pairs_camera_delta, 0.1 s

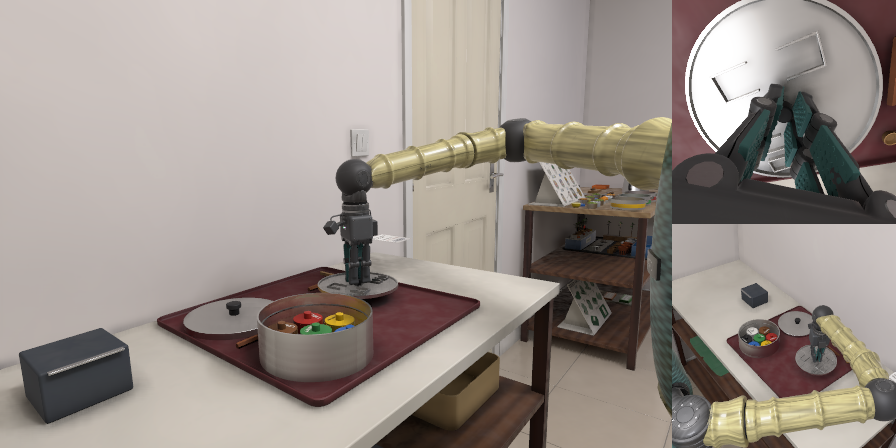R 51 121 1056, 4 98 17, -31 -15 94, 13. Base. Camera 361, -4 -98 -17

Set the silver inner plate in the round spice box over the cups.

position x=-14 y=-22 z=-45 rotation rx=-0.5 ry=-12.7 rz=-2.2 grip=-13 | base forward=+0 left=+0 turn_left=+0.0
